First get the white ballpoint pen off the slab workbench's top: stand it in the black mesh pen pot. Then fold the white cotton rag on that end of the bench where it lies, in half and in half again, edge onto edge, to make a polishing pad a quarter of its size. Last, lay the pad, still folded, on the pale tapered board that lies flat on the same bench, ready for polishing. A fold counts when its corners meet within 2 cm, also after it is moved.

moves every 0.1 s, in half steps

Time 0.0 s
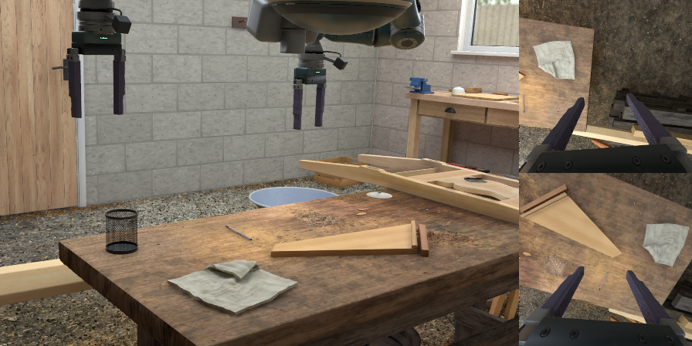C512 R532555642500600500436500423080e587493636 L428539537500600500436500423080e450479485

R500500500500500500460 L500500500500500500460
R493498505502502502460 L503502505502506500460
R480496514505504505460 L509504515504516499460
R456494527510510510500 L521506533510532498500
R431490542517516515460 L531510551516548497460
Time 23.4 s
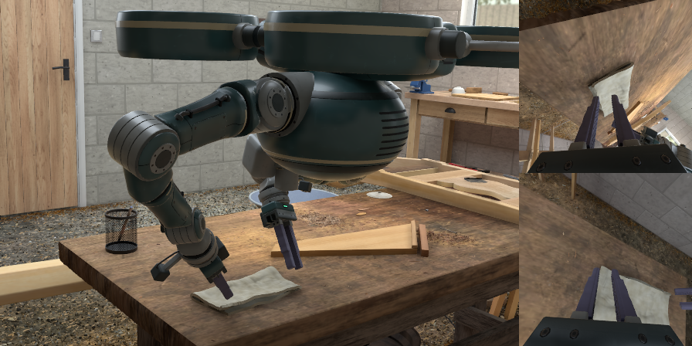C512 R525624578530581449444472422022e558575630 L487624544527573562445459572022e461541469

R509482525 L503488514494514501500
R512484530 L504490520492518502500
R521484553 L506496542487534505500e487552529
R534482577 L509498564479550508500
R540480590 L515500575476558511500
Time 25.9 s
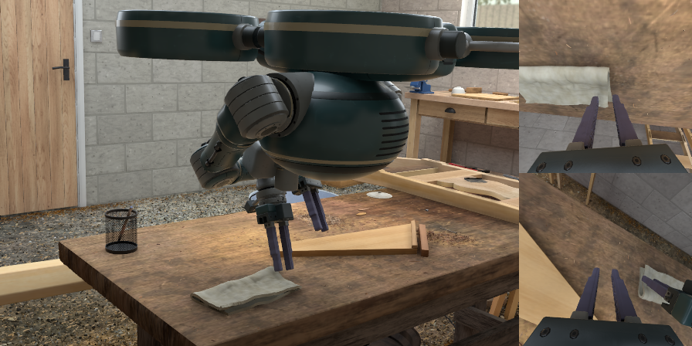C512 R542614616530581449444472422022e579556642 L519629584520590462572513568030e480565559

L500534500502506502500
L500524500
L500512500502500500500
hold
L500502500
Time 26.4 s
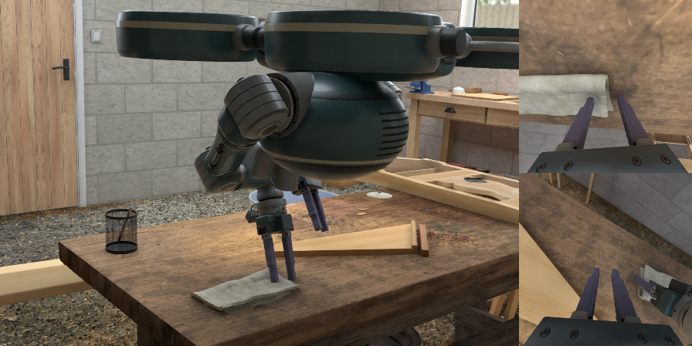C512 R542614616530581449444472422022e579556642 L519634583519591462574512567043e482567558

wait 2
L500500500500500500460
L500500500500500500460
L500500500500500500460
hold
L500500500500500500462
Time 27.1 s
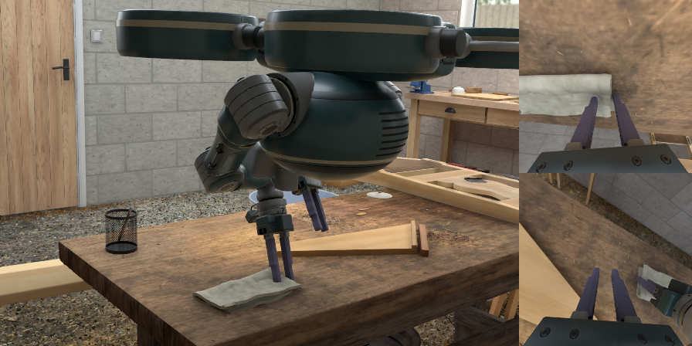C512 R542614616530581449444472422022e579556642 L519634583519591462574512567029e482567558

hold
hold
hold
hold
hold
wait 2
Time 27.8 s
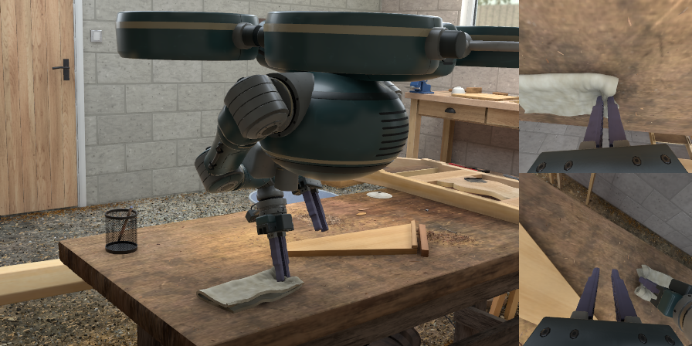C512 R542614616530581449444472422022e579556642 L519634583519591462574512567006e482566558

L500492500
L498480498
L493462495504500497500
L485448489505500493500
L475442478510500488500
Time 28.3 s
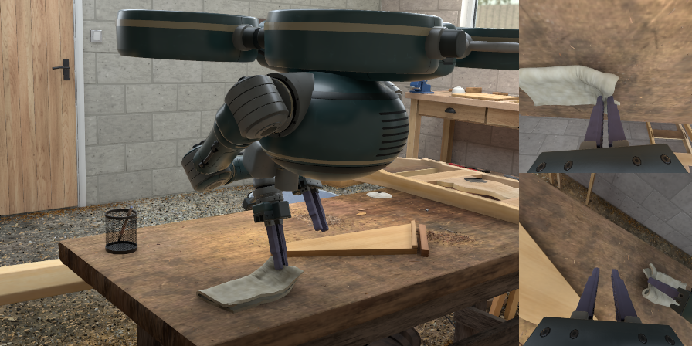C512 R542614616530581449444472422022e579556642 L517625582522591466574507567005e476565556

L463442469513500483500
L455452458518500478500
L447468451521500473500
L445488448525500471500
L445504448525500471500
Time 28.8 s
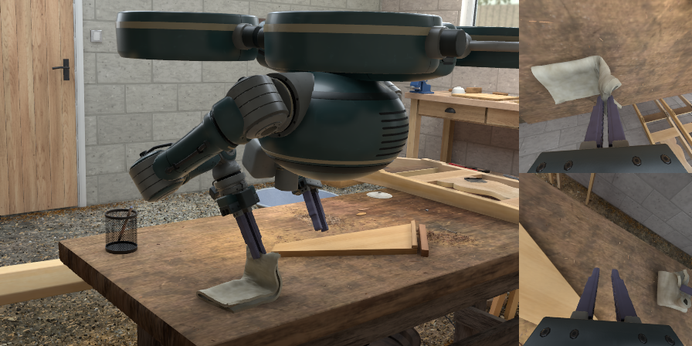C512 R542614616530581449444472422022e579556642 L503616570542589484572478566005e455565533

L447522447523502473500
L449534451523502473500
L455540458518500478500
L460542463515500485500
L468536472510500490500
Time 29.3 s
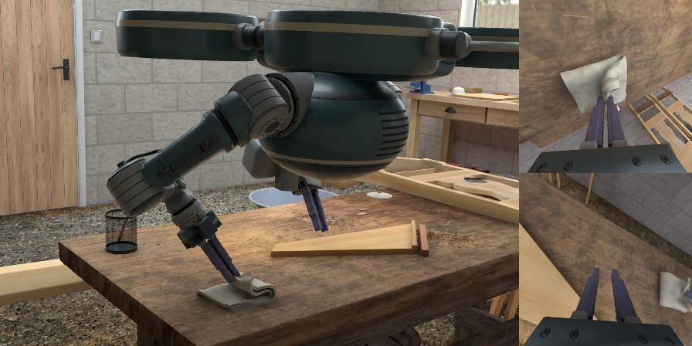C512 R542614616530581449444472422022e579556642 L491626559559581499565453559005e452565507

L475530478507500495500
L485520487504500497500
L493512493
L497506496
hold
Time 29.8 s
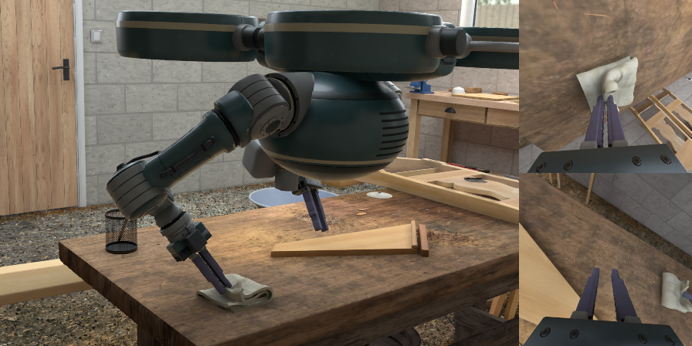C512 R542614616530581449444472422022e579556642 L488630556561579500564451559005e452565503

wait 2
L500500498
L497500495
L496500493
L496500493
L498500492
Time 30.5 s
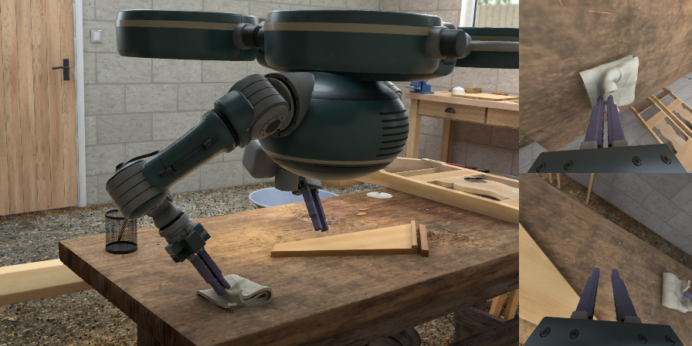C512 R542614616530581449444472422022e579556642 L487630555561580500564451559005e452565502

L498500492
hold
hold
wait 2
L500498500502500498520
hold
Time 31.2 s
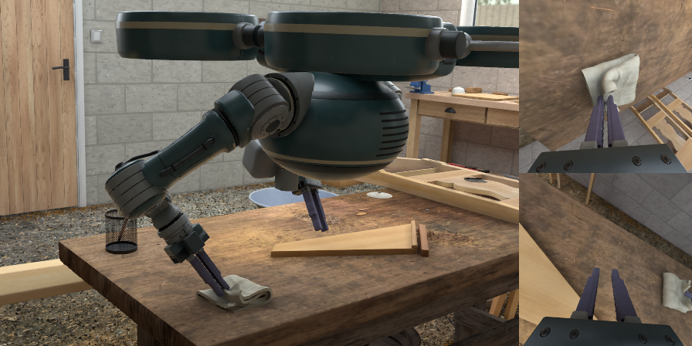C512 R542614616530581449444472422022e579556642 L487630554561579500564450558005e452564501

hold
hold
hold
hold
R498500498498496502500 L498498500
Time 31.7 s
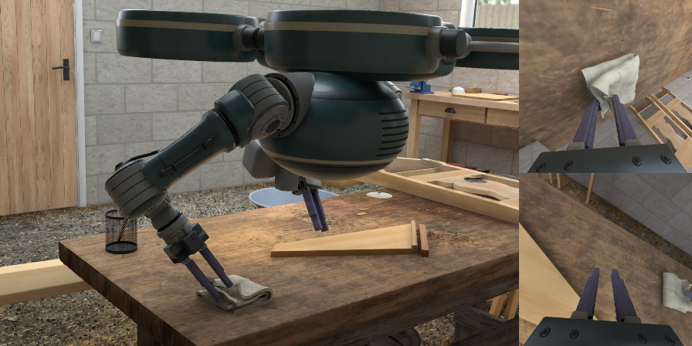C512 R542614616530581449444472422022e579556642 L487629554561579501564450558025e452564501

R495502495498488509500 L496492501
R489502488493474518500 L492480500
R484504479489458527500 L487468496
R478504472485442536500 L475460489
R473504469482432542500 L465458477
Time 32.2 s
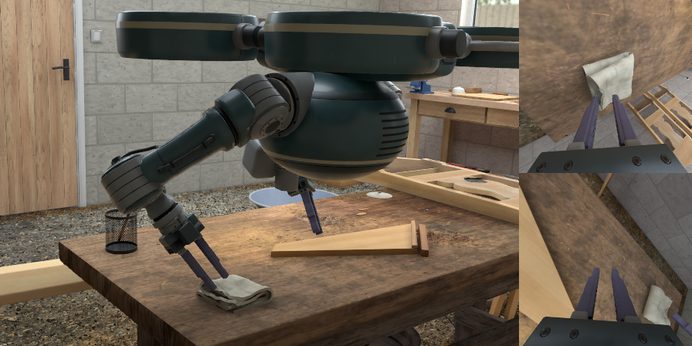C512 R539614613530582451469460414022e576559642 L485624553561579501564450558025e451561499

R469506467479428547500 L452460463
R469506466479426547500 L440468447
R471506465479426547500 L435474440
R470504463479426547500 L440480443
R470504463479426547500 L452488455
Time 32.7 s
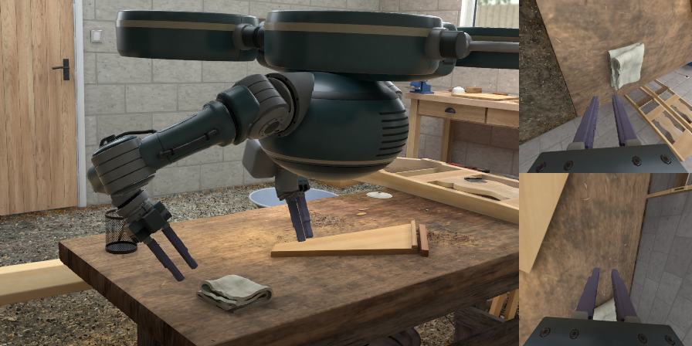C512 R531616603525585454554449434022e570563640 L468615539561579501564450558025e450552489

R469504466481426547500 L467492468
R468504464481426549500 L482496481
R468504462479426549500
R465506456479426547500
R454508446480428545500
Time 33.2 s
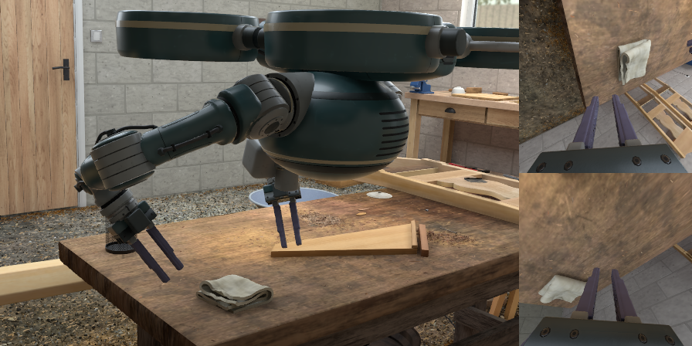C512 R522617592519586453597478497022e563568637 L464614535561579501564450558025e450550487

R445508429480430545500
R434508417480432545500
R432508414482438540500
R435508419485444536500
R449508437487458529500
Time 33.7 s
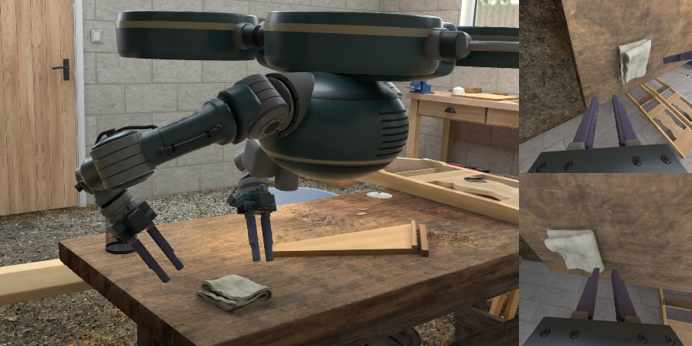C512 R505620572516585449582517555022e545574627 L464614535561579501564450558025e450550487

R465506456492472520500
R481502477496484513500
hold
R500500498
hold
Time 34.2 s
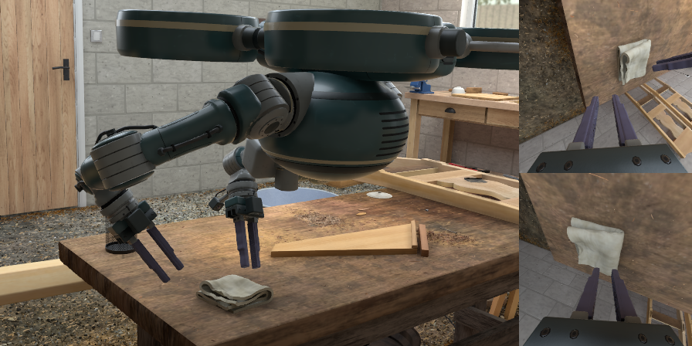C512 R500620565515584449571527565022e540574623 L464614535561579501564450558025e450550487

R500500500
R500506502498500500518
R503514504
R505524503
R505536503
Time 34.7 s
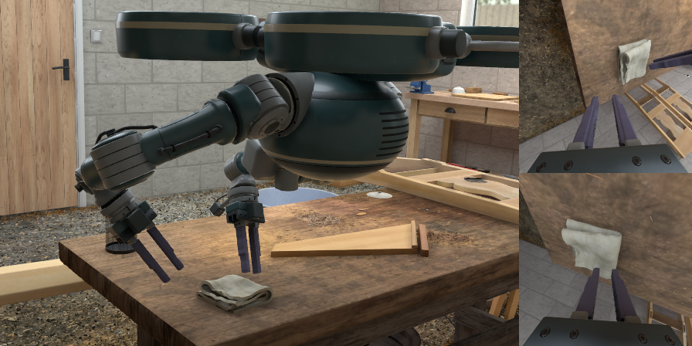C512 R501623566515584448571528565022e541575623 L464614535561579501564450558025e450550487

R503542505
R503542504
R502534502
R502520502
R500508500
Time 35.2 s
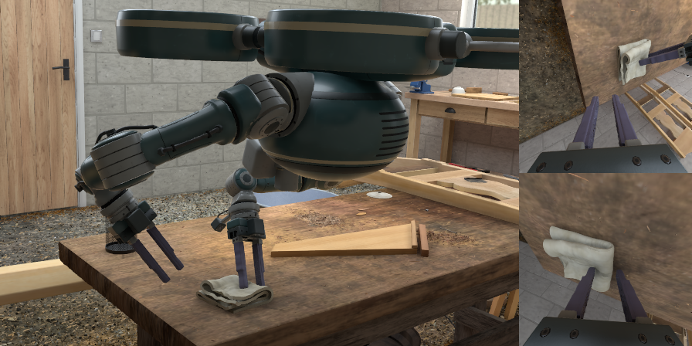C512 R501633567515584448571528565040e543577621 L464614535561579501564450558025e450550487

hold
hold
hold
R500500500502500500460
hold
hold
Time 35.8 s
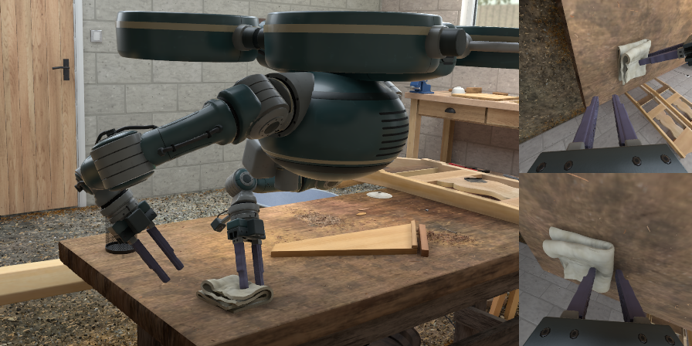C512 R501633566515584448571527565032e542577621 L464614535561579501564450558025e450550487

hold
hold
R500502502
hold
hold
hold
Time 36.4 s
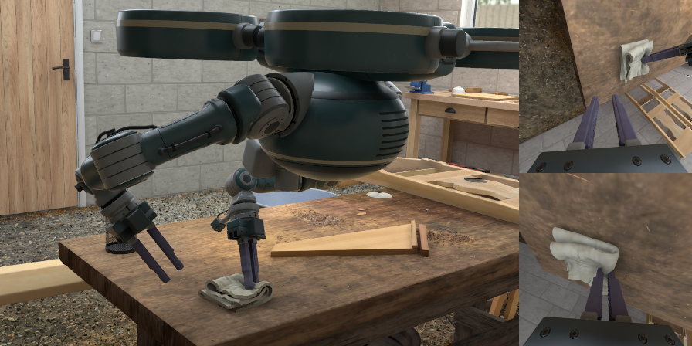C512 R501633566515584448571528565008e542577621 L464614535561579501564450558025e450550487

hold
R498494498
R498486498
R495472497
R495460495
R493454493
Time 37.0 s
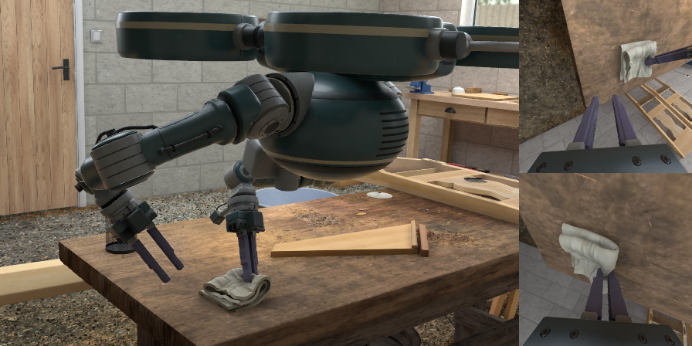C512 R501628566515585449571527565008e541576622 L464614535561579501564450558025e450550487

R493454493
R495466495
R497478496
hold
R500496498
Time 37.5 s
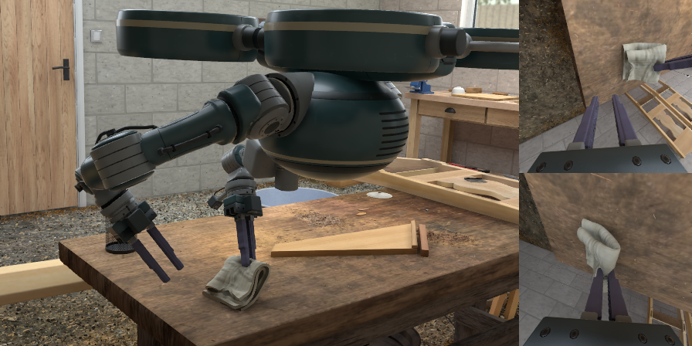C512 R499619565515585449571527565008e539574623 L464614535561579501564450558025e450550487

hold
hold
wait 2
Re505508493
Re507516484
R500498500e509516482 Le498492500
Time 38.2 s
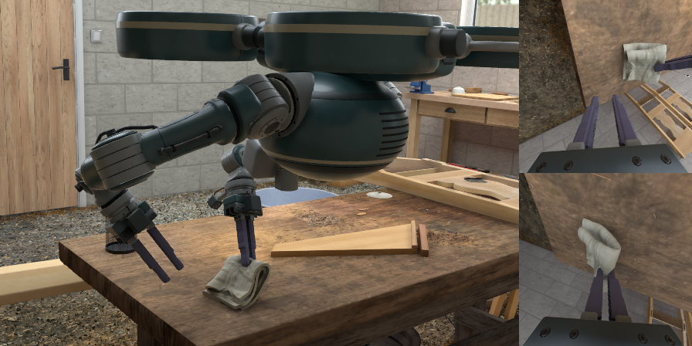C512 R499619565515584448571527565008e539576621 L464614535561579501564450558025e450550487

R498490500e500506492
R498480498e493494504
R498464500500502500500e490488510
R499448506498504500500
R507442523498510500500
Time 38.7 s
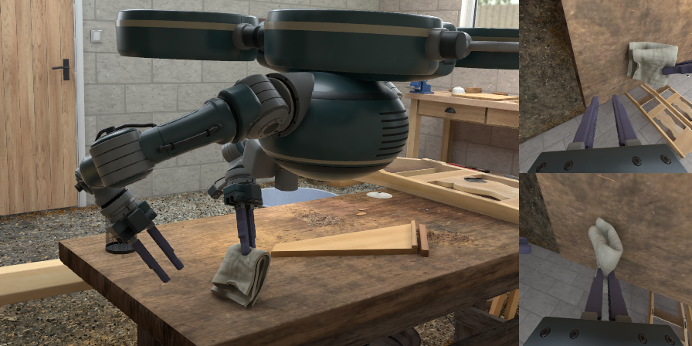C512 R499611565514584448572528564008e538574622 L464614535561579501564450558025e450549487

R515442544500516500500 L500500500
R525448564500522498500e545490540
R532454579500526498500e564488544
R538458586500528500500e577480548
R539460590500530500500e583472549
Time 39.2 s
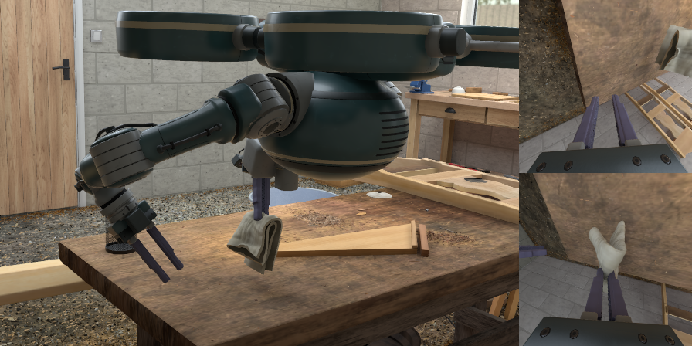C512 R506597583502585447583529548007e552570633 L464614535561579501564450558025e450549487

R539460590500530500500
R539458592500530500500
R539460592498530500500
R539460594498530500500
R539458594500530500500
